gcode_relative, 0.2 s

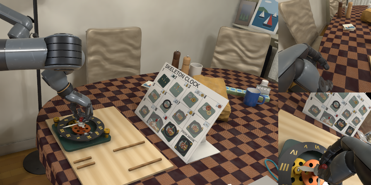R 471 -184 92, 0 -1 -100, 88 -48 1, 9, tips 17 34 123, 25 59 124, 6 59 125, -13 40 64. L 496 168 175, 18 -51 -84, -87 -48 10, 13, tips 16 -26 123, 25 -67 125, 6 -43 74, -13 -40 67. Base. Camera -12 -1092 736, 59 68 -44, 79 -61 11

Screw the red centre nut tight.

T1 G91 G1 X1.0 Y-0.4 Z0.3 A0.1 B-0.5 C-23.7 S0.0
T1 M100 (ring) 0.0 0.1 -2.2
T2 G91 G1 X0.0 Y0.0 Z0.0 A0.0 B0.0 C0.0 S13.5
